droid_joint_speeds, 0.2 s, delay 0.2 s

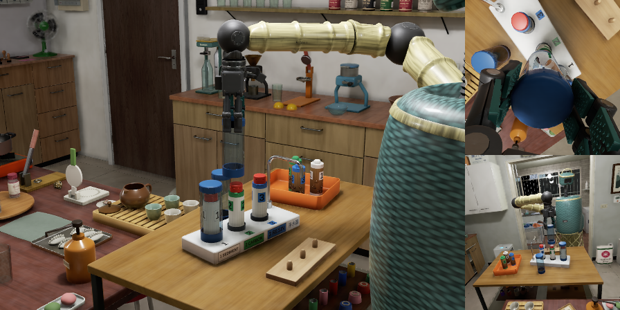R joints 113 30 83 97 110 92 -158, 728 -21 1238, 1 0 -100, -70 71 0, 59. Torso joints 710. Base. Camera -454 936 1616, 74 -60 -29, -63 -78 -1

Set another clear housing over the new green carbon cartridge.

[0.00, 0.00, 0.00, 0.01, 0.00, -0.01, 0.01, 0.56, 0.000, 0.000, 0.000, 0.00]
